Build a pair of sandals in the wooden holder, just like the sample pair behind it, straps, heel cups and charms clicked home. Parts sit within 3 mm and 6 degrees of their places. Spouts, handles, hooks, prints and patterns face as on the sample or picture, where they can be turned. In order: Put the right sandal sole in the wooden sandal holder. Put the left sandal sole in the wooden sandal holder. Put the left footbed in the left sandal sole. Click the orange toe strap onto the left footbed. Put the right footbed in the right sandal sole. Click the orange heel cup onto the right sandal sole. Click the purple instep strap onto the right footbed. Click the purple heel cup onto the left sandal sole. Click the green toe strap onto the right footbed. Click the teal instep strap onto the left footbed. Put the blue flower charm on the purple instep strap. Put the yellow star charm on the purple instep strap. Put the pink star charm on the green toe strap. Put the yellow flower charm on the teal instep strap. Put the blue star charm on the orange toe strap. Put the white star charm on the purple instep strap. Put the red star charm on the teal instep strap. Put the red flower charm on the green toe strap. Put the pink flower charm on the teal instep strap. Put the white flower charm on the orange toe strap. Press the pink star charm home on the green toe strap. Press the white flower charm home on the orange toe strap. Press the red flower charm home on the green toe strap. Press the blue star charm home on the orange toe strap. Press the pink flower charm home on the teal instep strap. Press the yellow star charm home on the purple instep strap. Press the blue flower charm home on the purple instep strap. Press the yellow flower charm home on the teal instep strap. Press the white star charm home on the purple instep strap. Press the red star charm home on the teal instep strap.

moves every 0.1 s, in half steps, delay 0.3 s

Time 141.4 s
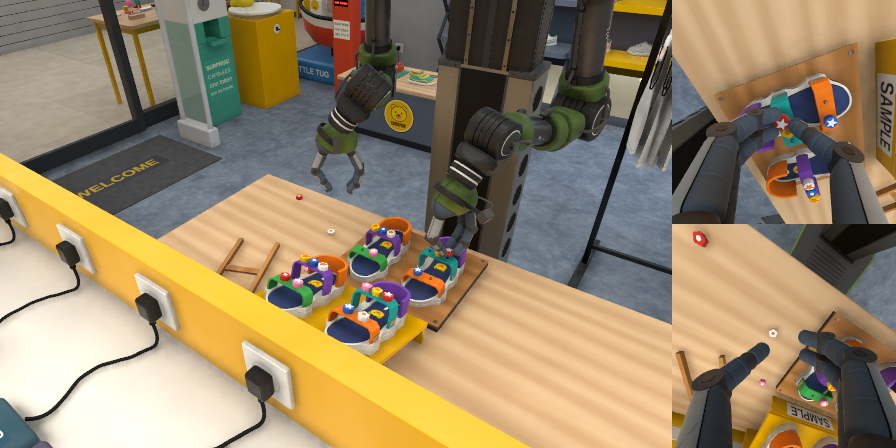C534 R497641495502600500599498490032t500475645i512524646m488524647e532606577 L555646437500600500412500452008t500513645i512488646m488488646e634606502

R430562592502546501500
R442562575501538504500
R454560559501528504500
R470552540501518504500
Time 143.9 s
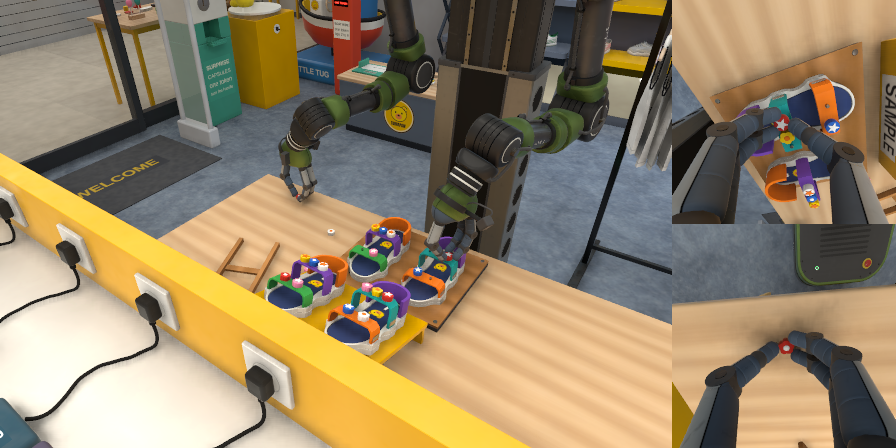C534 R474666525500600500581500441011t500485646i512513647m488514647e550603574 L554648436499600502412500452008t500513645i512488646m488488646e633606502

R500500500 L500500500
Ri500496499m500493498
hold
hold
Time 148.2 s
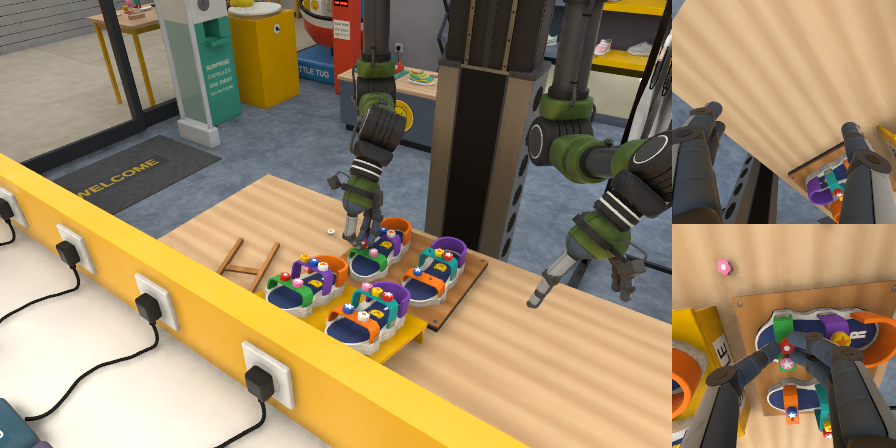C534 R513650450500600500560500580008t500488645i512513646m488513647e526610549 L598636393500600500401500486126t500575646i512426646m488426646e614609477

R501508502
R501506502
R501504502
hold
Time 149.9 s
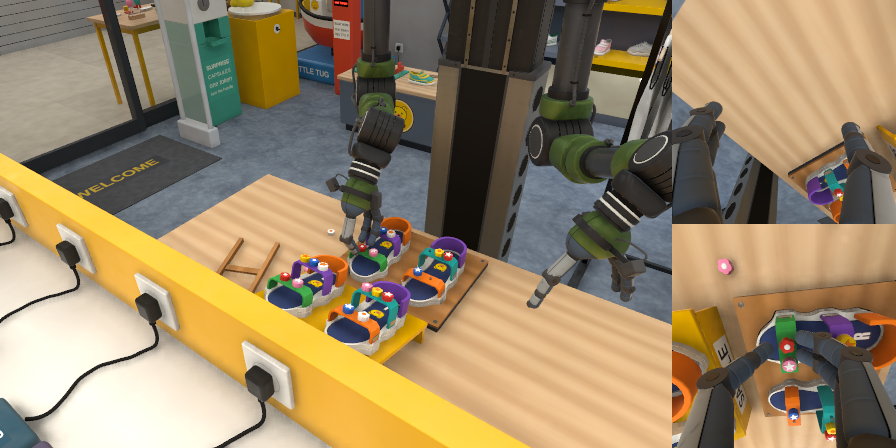C534 R512651450501600499560500580029t500477645i512523646m488523647e526610550 L598636393500600500401500486126t500575646i512426646m488426646e614609477

R426484504499520502500
R408502505499524502500
R400530505501526502500
R405552504502526499500
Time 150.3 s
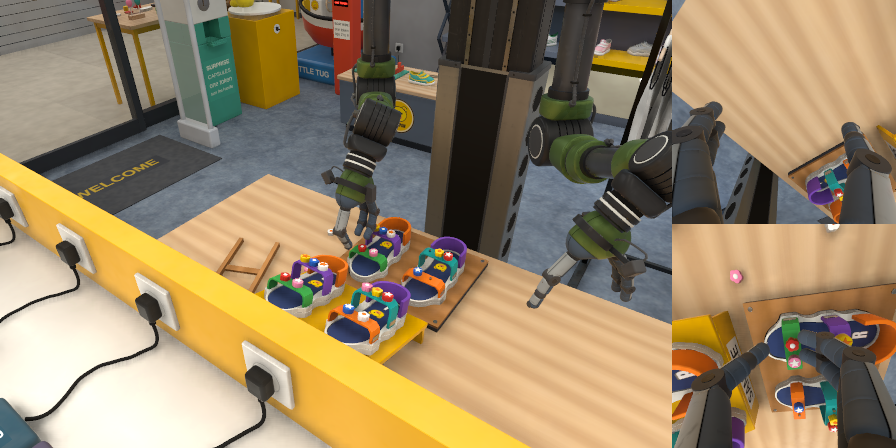C534 R507646450500600499564501577032t500475645i512523647m488524647e525610548 L598636393500600500401500486126t500575646i512426646m488426646e614609477

R421562501502520499500
R442562500502516499500
R467554501
R484542502
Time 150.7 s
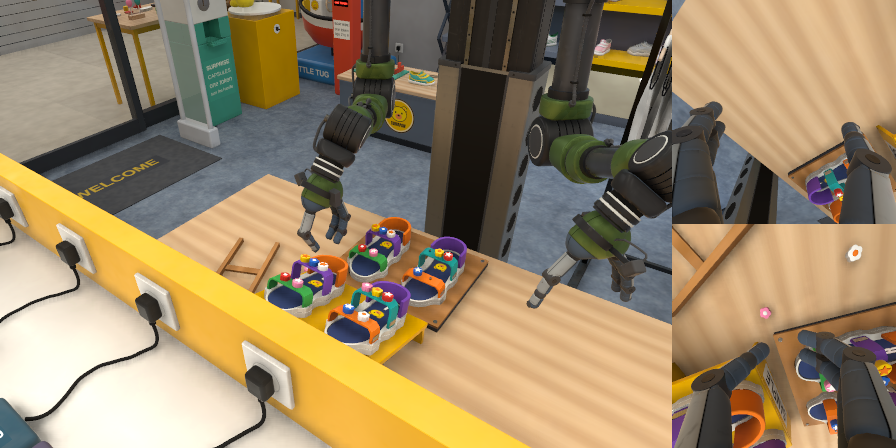C534 R489652450500600499576500566032t500475645i512523647m488524647e524609544 L598636393500600500401500486126t500575646i512426646m488426646e614609477

R497524503
hold
hold
hold
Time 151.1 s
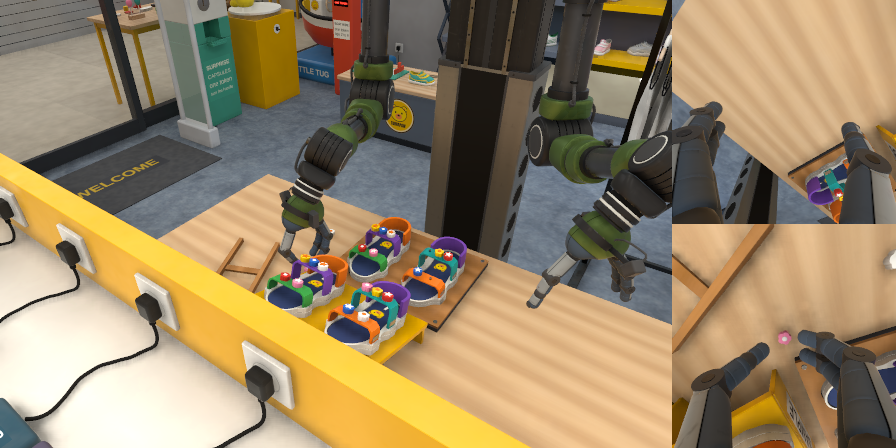C534 R483661450500600500579500562032t500475645i512523647m488524647e523609543 L598636393500600500401500486126t500575646i512426646m488426646e614609477

R500508500t500504500i500496500m500495500
R500518500500502500500t500505500i500495500m500494500
R500522500t500505500
R501518502t500505500i500495500m500494500
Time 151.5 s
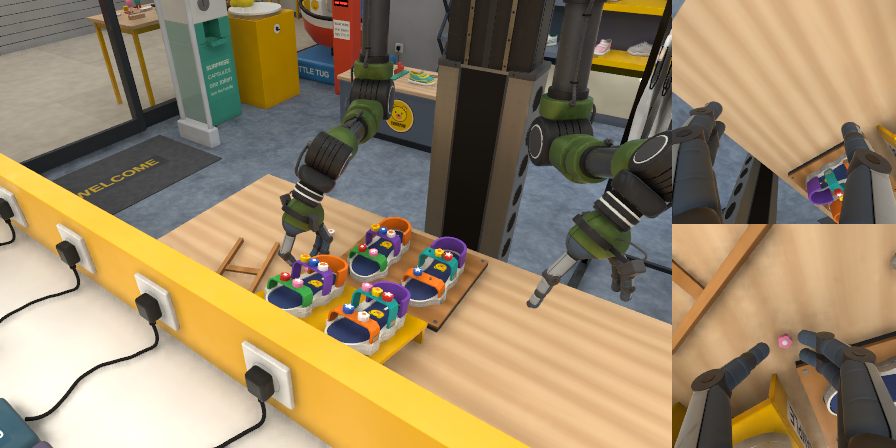C534 R483663450500600500579500562031t500476645i512523647m488524647e523609543 L598636393500600500401500486126t500575646i512426646m488426646e614609477

R501510502t500505500i500495500m500494500
Rt500505500i500495500m500494500
Rt500505500i500495500m500494500
Rt500505500i500495500m500494500
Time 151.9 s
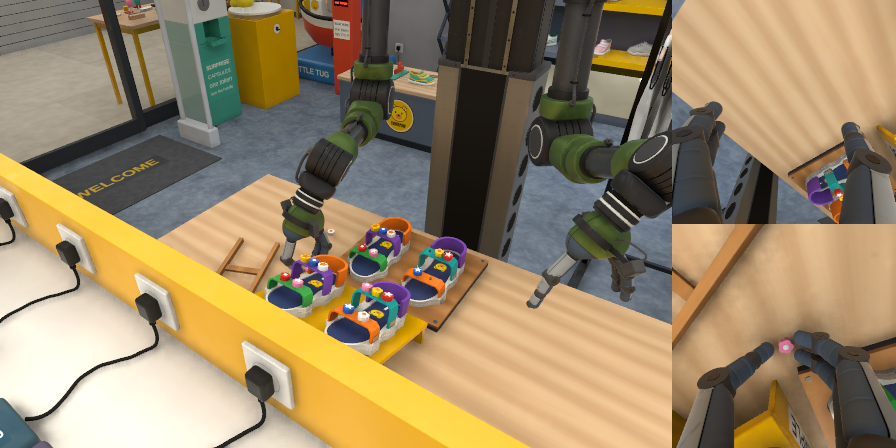C534 R483666450500600500579500561018t500482645i512517647m488517647e523609543 L598636393500600500401500486126t500575646i512426646m488426646e614609477

Rt500505500i500495500m500494500
Rt500501499i500499499m500498499
Rt500504498i500497498m500496498
R499500502t500507496i500495497m500494497
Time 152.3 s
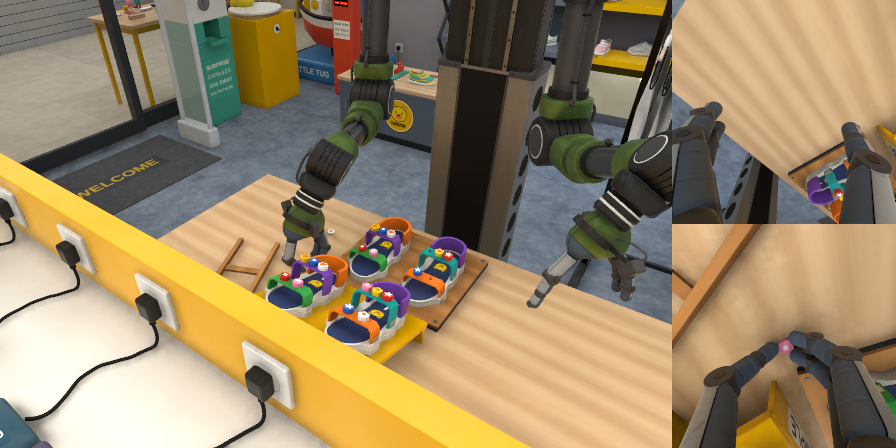C534 R484666450500600500579500561010t500486646i512513647m488513648e523609543 L598636393500600500401500486126t500575646i512426646m488426646e614609477

R501492502t500509496i500494497m500493497
R503478503i500494498
R513462503498496501500
R525448501498492501500
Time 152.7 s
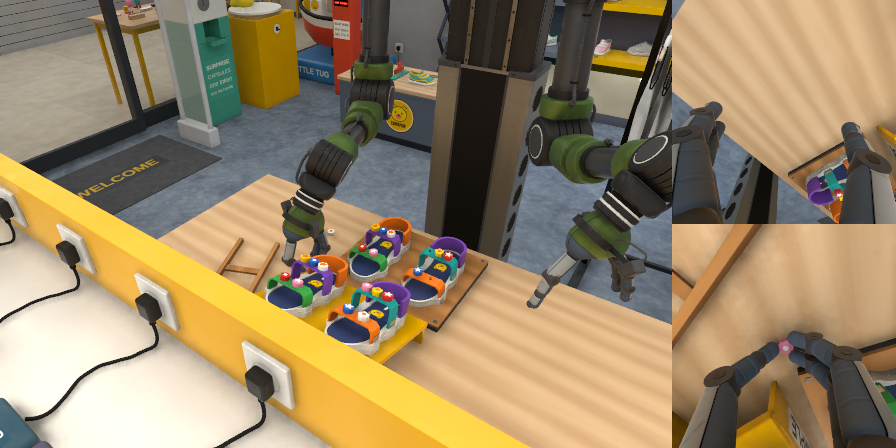C534 R483666450500600500579500561008t500487645i512512646m488512647e523609543 L598636393500600500401500486126t500575646i512426646m488426646e614609477

R545434498498486501500
R563424497500480500500
R588422494500472500500
R606424491501468502500
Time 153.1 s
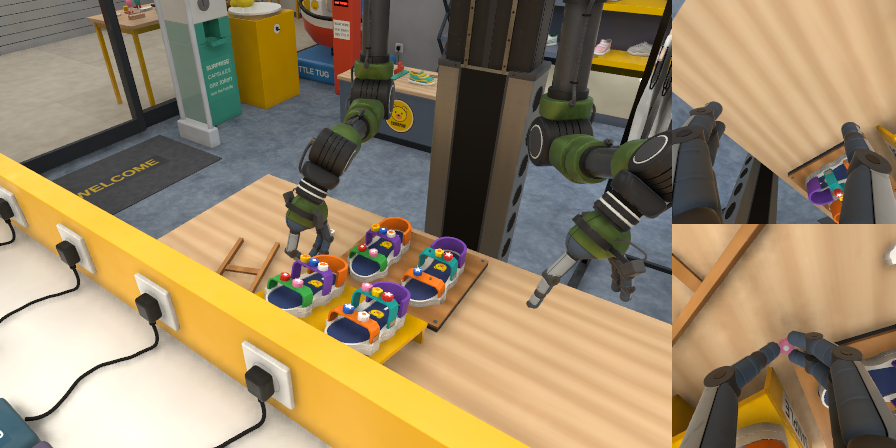C534 R487657450499600499577501564008t500487645i512512646m488512647e524609544 L598636393500600500401500486126t500575646i512426646m488426646e614609477

R621438489500464500500
R633454485500460500500
R639474484501458498500
R641488483501460498500
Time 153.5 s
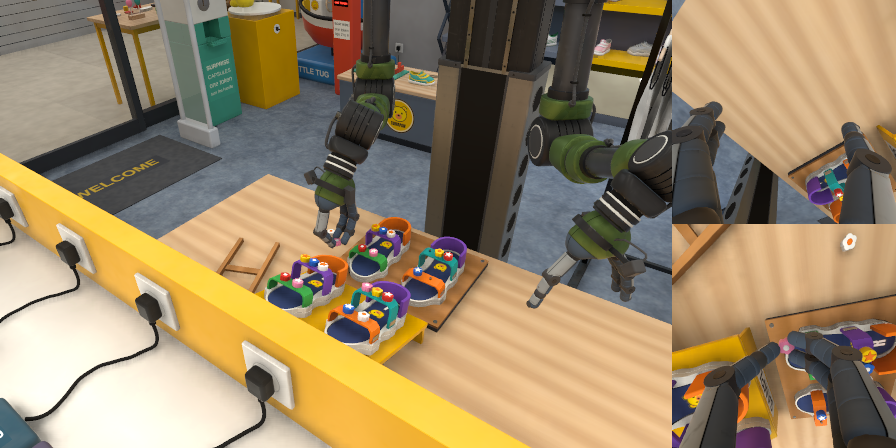C534 R505644448498600499563502577008t500487645i512512646m488512647e525609545 L598636393500600500401500486126t500575646i512426646m488426646e614609477

R633500485501464498500
R621508487501466498500
R601514488501472498500
R578518490501478498500
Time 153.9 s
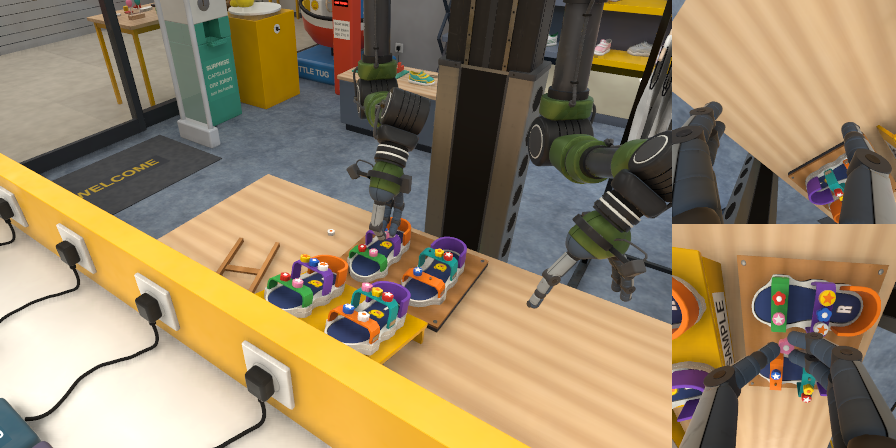C534 R530641445499600500542501591008t500487645i512512646m488512647e527609543 L598636393500600500401500486126t500575646i512426646m488426646e614609477

R549522497499486498500
R525524499
R509518502
hold
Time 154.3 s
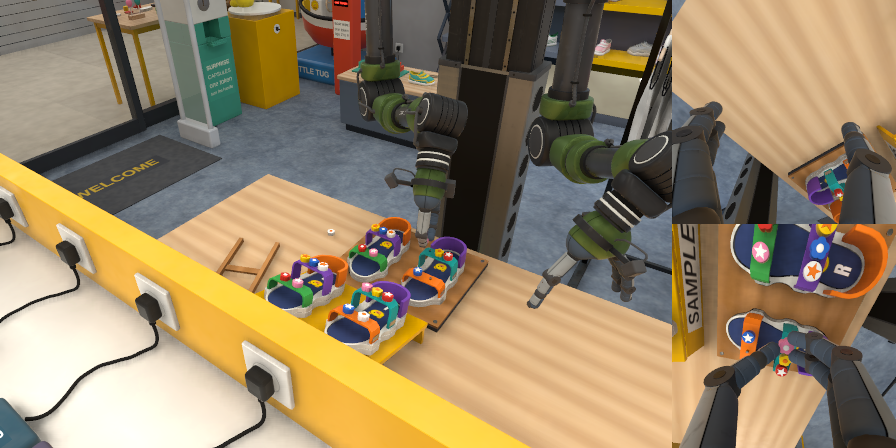C534 R546644442499600501528500596008t500487645i512512646m488512647e529609540 L598636393500600500401500486126t500575646i512426646m488426646e614609477

hold
hold
R499502502501500498500
hold
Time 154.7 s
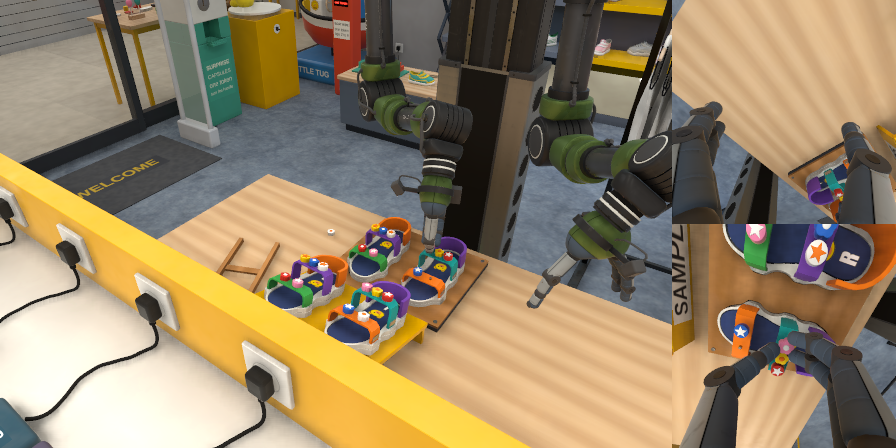C534 R547646442500600500527500596008t500487645i512512646m488512647e529609540 L598636393500600500401500486126t500575646i512426646m488426646e614609477

R499504502501500498500
R501506502
R501508502
R501508504
Rt500507498m500493497
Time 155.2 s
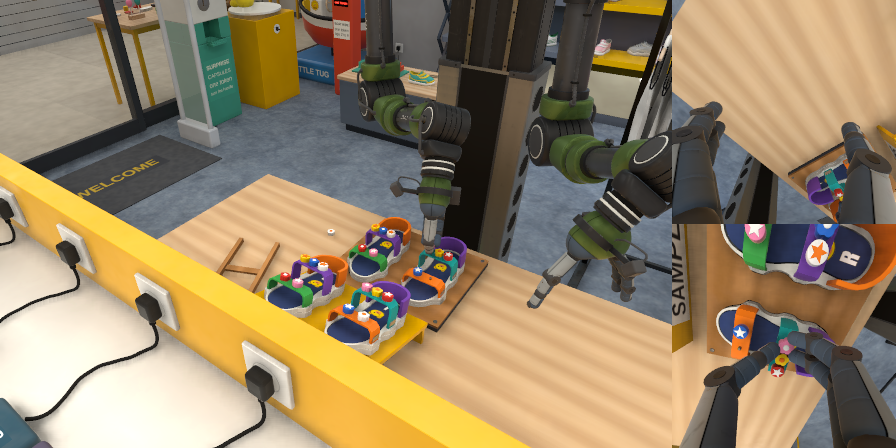C534 R547647442501600501527499596008t500487645i512512646m488512647e529609540 L598636393500600500401500486126t500575646i512426646m488426646e614609477

hold
hold
R499498502t500505498i500495498m500495498
Rt500502499i500498499m500498499
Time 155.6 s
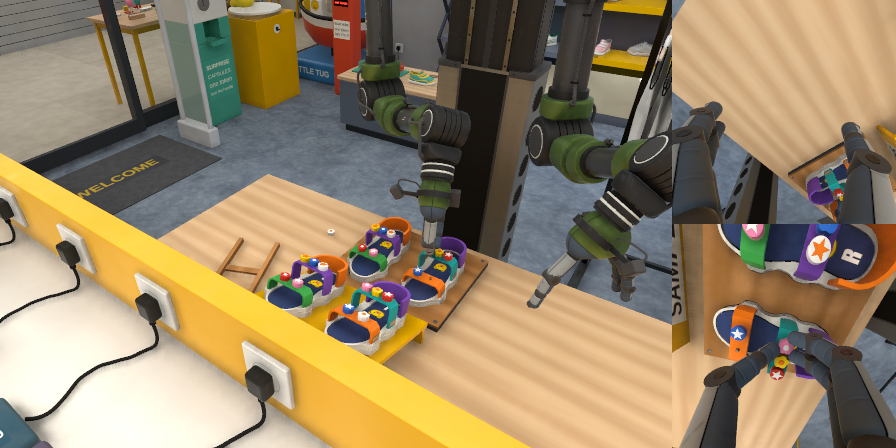C534 R547648442501600501527499596008t500487645i512512646m488512646e529609541 L598636393500600500401500486126t500575646i512426646m488426646e614609477

Rt500499500i500501500m500501500
R501498502t500498500i500503500m500502500
R501496502t500497500i500504500m500503500
Rt500496500i500505500m500504500
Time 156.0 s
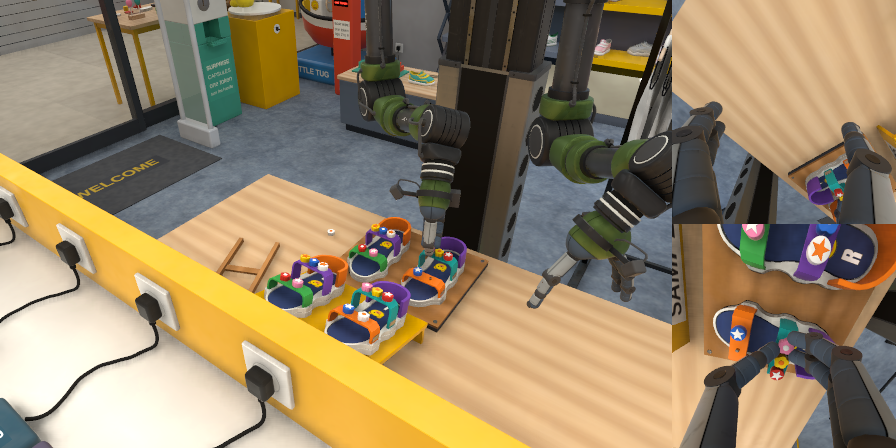C534 R547648442501600501527499596009t500486645i512513646m488512646e529609541 L598636393500600500401500486126t500575646i512426646m488426646e614609477

R499492502t500491500i500509500m500511500
R499488502m500509500
R495480505t500494500
R489476512
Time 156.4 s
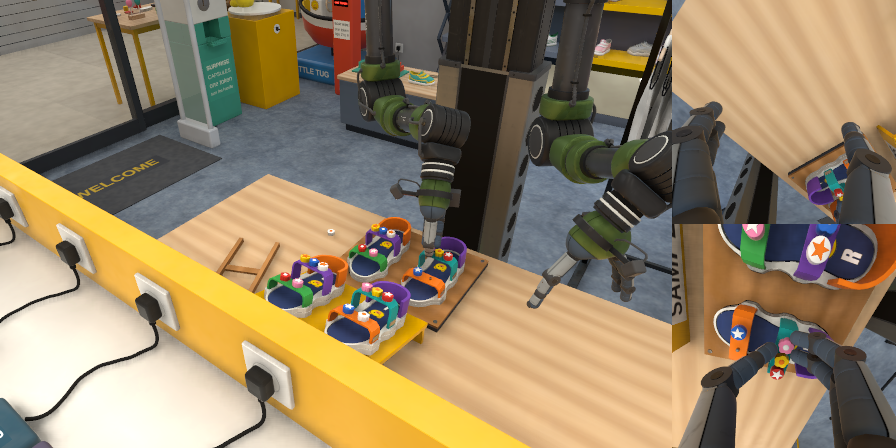C534 R547648442501600501527499596016t500483645i512517646m488516646e529609540 L598636393500600500401500486126t500575646i512426646m488426646e614609477

R470474527500504500500
R450478543500510500500t500499500
R426482560500514500500
R407486574501516502500
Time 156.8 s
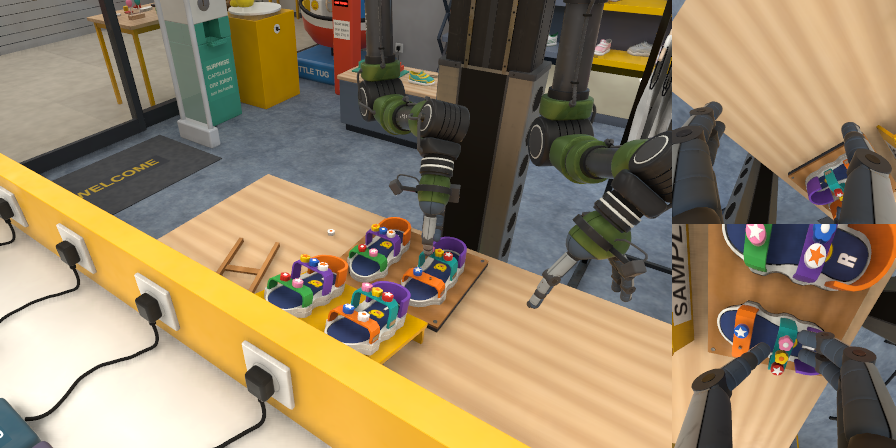C534 R546644443501600501527499596031t500476645i512523646m488523647e528609542 L598636393500600500401500486126t500575646i512426646m488426646e614609477

R391492587501518502500
R381498594499520502500
R378514599499520502500
R380530598499520502500
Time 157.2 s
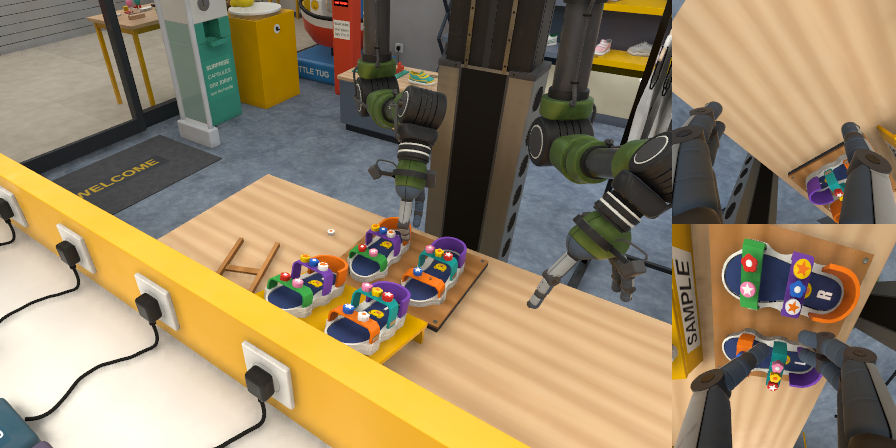C534 R532641454501600501535499594032t500475645i512524646m488524647e525609554 L598636393500600500401500486126t500575646i512426646m488426646e614609477

R393550593501518502500
R407564582501518502500
R425572567501514502500
R444570553499510502500
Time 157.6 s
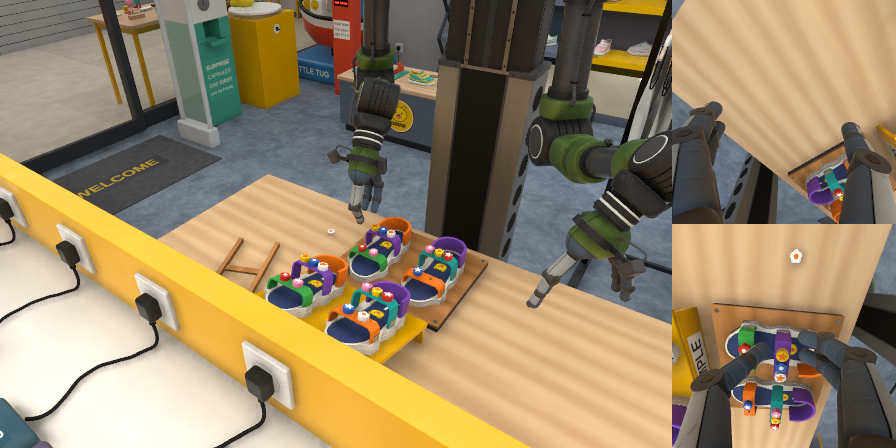C534 R510645471501600500547500588032t500475645i512524646m488524647e529607572 L598636393500600500401500486126t500575646i512426646m488426646e614609477

R466560535499506502500
R483548519
R494528508
hold
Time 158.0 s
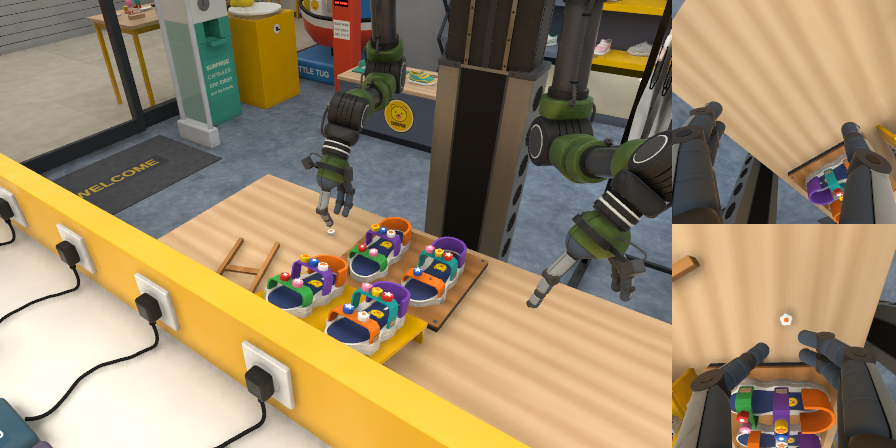C534 R497657482501600500554500584032t500475645i512524646m488524647e536605579 L598636393500600500401500486126t500575646i512426646m488426646e614609476

hold
R501500502
hold
R501502502t500504500i500497500m500496500
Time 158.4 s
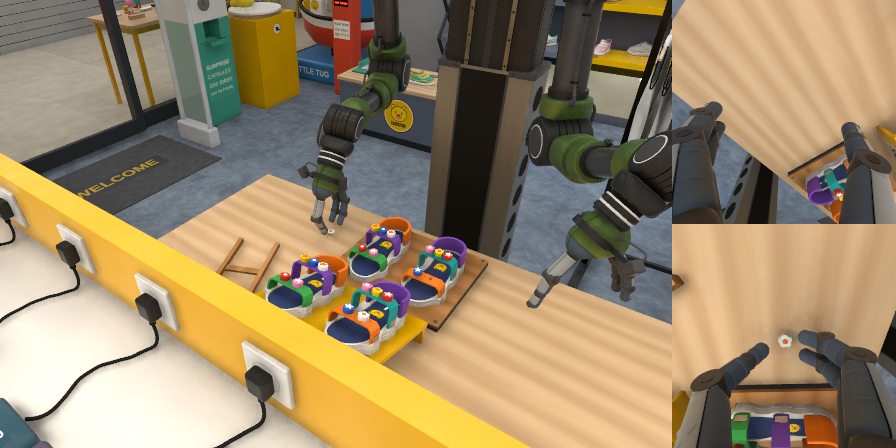C534 R495662484500600500555500584032t500475645i512524646m488524647e537604579 L598636393500600500401500486126t500575646i512426646m488426646e614609476

R500510500i500496500m500495500
R500518500t500504500
R500520500t500504500i500496500m500495500
R501516502t500504500i500496500m500495500
R501510502t500504500i500496500m500495500
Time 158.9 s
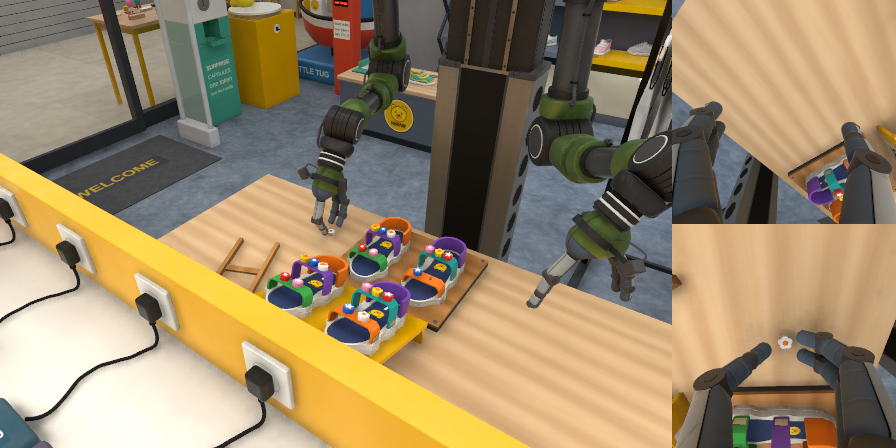C534 R495664484500600500555500584025t500478645i512521646m488520647e537605579 L598636393500600500401500486126t500575646i512426646m488426646e614609476

Rt500504500i500496500m500495500
Rt500504500i500496500m500495500
Rt500504500i500496500m500495500
Rt500504500i500496500m500495500
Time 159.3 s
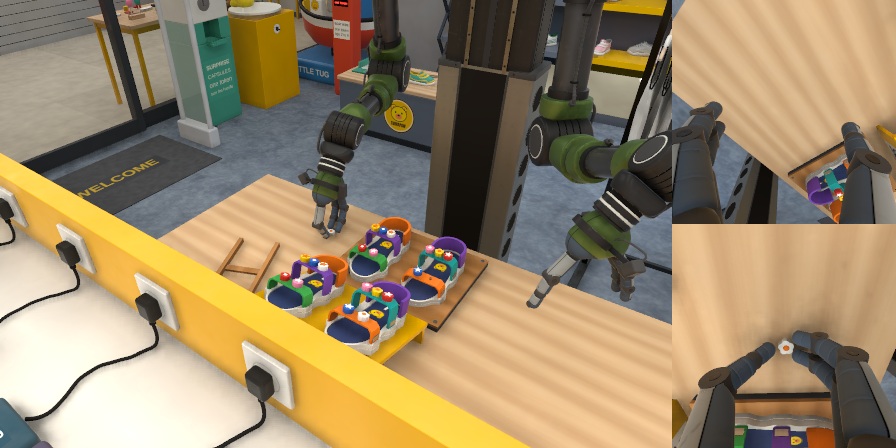C534 R495666484500600500555500584016t500483645i512516646m488515647e537605579 L598636393500600500401500486126t500575646i512426646m488426646e614609476

Rt500499500i500496500m500499500
Rt500499500i500499500
Rt500504498i500499499m500497498
R500492500t500508497i500497498m500495498
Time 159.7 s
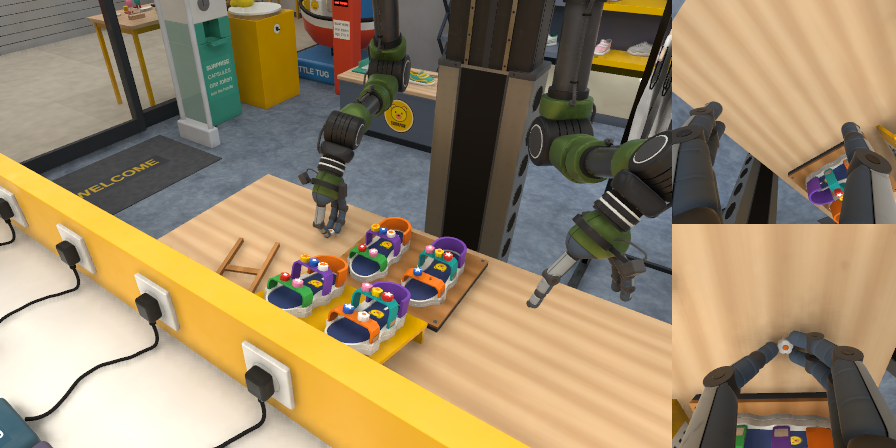C534 R495666484500600500555500584010t500485646i512513647m488512647e537605579 L598636393500600500401500486126t500575646i512426646m488426646e614609476

R502480499t500510496i500495498m500493497
R506462490
R512450476i500494498
R523440458t500507498m500493498
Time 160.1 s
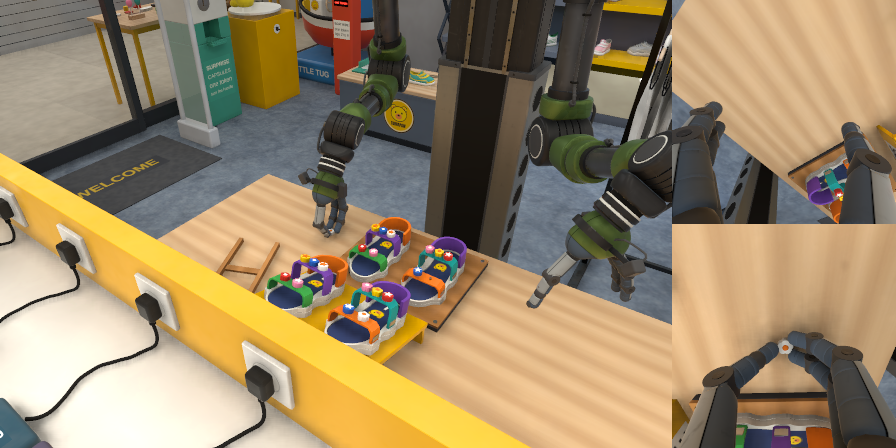C534 R495665483500600500555500584008t500487645i512513646m488511646e537605579 L598636393500600500401500486126t500575646i512426646m488426646e614609476

R534432445501502498500
R548426426
R559428413501504498500
R572438403500504500500
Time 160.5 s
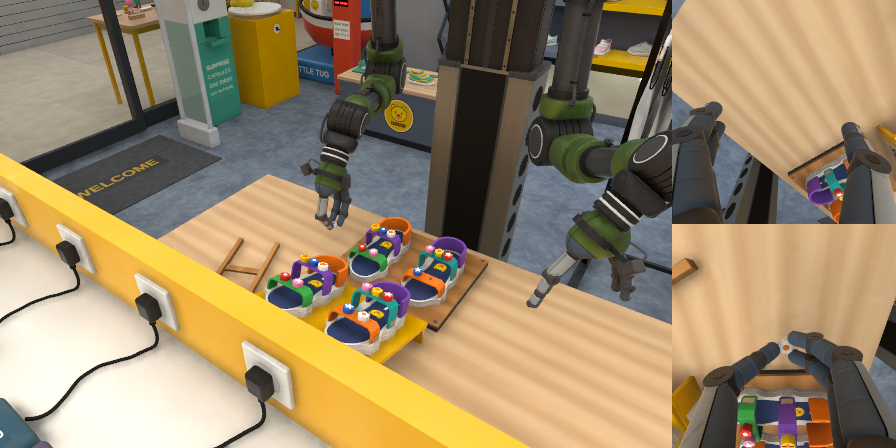C534 R499655477500600500555500584008t500487645i512513646m488511647e533606574 L598636393500600500401500486126t500575646i512426646m488426646e614609476

R583454398500504500500
R592472397499504498500
R598488398499504498500
R598502399499504498500
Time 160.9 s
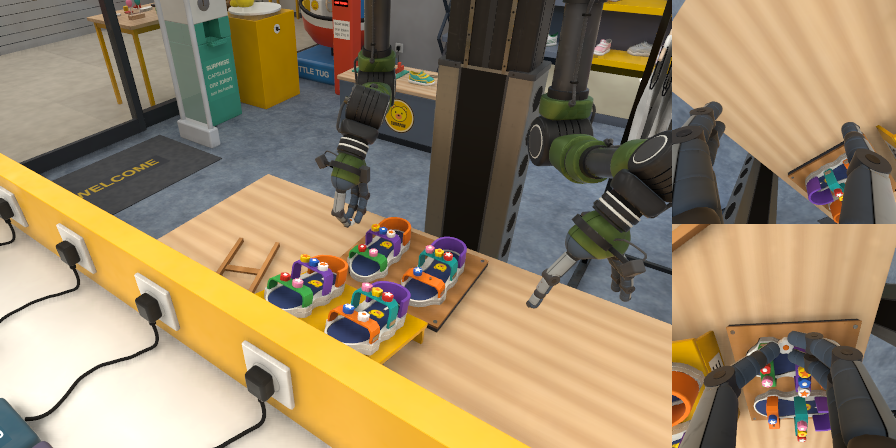C534 R511644460500600500557500582008t500487645i512512646m488511647e526609558 L597636393500600500401500486126t500575646i512426646m488426646e614609476

R599510401500504500500
R591516412
R583518420498504501500
R569520437
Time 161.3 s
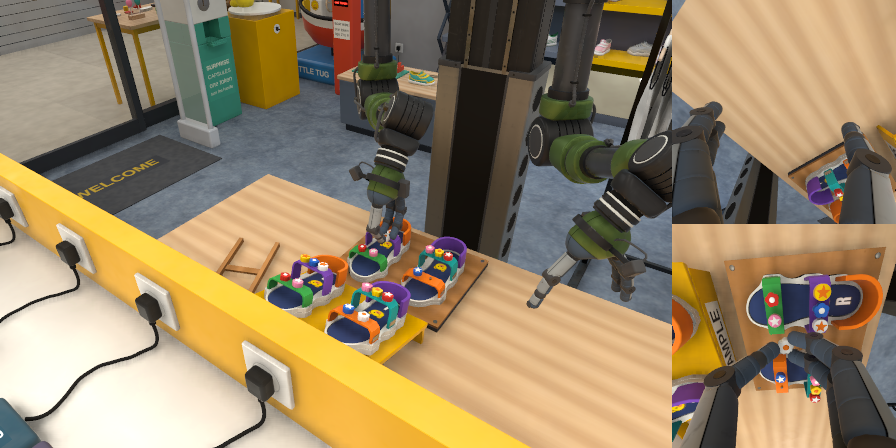C534 R529643441501600501559499581008t500487645i512512646m488511647e527609538 L598636393500600500401500486126t500575646i512426646m488426646e614609477

R557520451
R536522471
R517524487
R503518497
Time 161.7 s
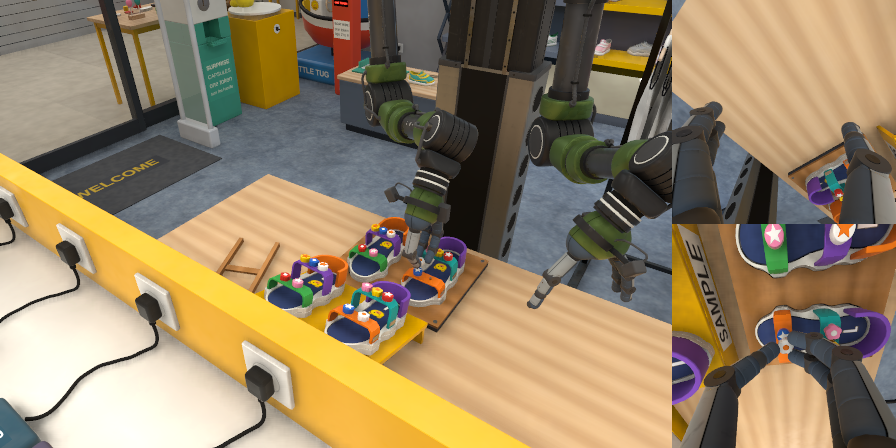C534 R542647428500600501560500580008t500487645i512512646m488511647e532606525 L598636392500600500401500486126t500575646i512426646m488426646e614609477

hold
hold
hold
R501498502
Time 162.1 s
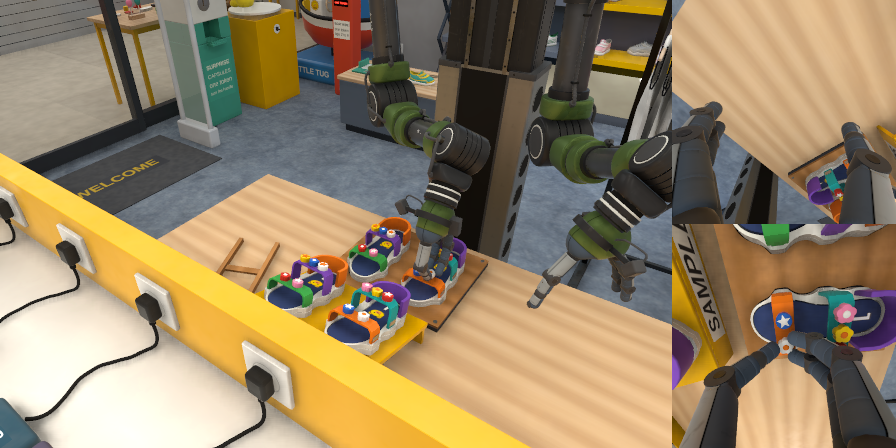C534 R545650426500600500560500580008t500487645i512512646m488511647e533605523 L598636393500600500401500486126t500575646i512426646m488426646e614609477

hold
R502500501500492500500
R502502501502486499500
R501504502502486499500
R499506502
R499506502
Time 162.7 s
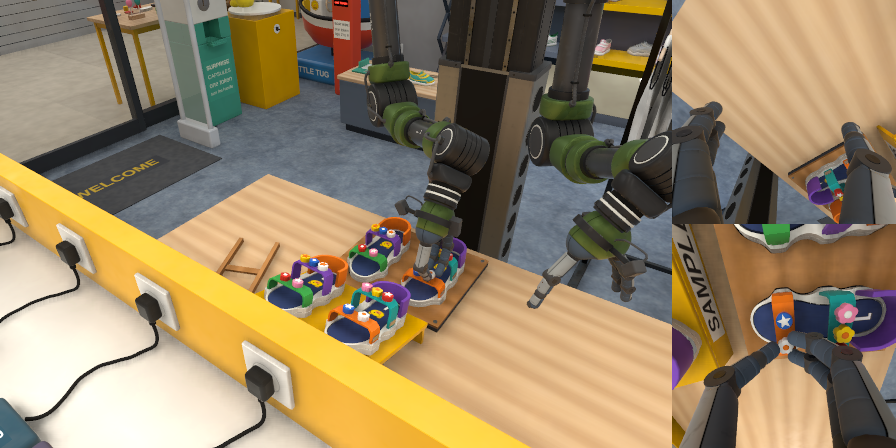C534 R545650426500600500558500581008t500487645i512512646m488511647e533605523 L598636393500600500401500486126t500575646i512426646m488426646e614609477

R501506504
R501504502
hold
hold
